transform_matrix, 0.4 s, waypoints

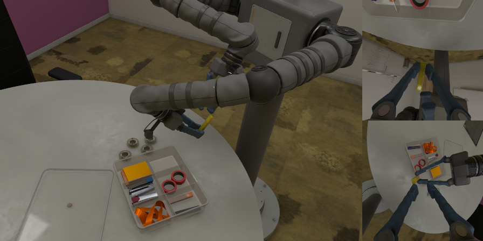R 420 65 275, 50 1 -87, 82 -34 46, 26. L 460 79 195, -70 23 -68, -32 -95 1, 16. Camera 1000 661 916, -47 -59 -65, -81 59 5
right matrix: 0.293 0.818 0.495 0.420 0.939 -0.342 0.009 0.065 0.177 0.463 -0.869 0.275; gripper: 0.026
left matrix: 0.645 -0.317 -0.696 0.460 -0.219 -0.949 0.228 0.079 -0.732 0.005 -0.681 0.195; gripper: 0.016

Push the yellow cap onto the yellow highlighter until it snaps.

right matrix: 0.541 0.653 0.530 0.526 0.773 -0.634 -0.008 -0.037 0.331 0.414 -0.848 0.220
left matrix: 0.882 -0.271 -0.387 0.521 -0.241 -0.963 0.124 0.125 -0.406 -0.016 -0.914 0.167; gripper: 0.000
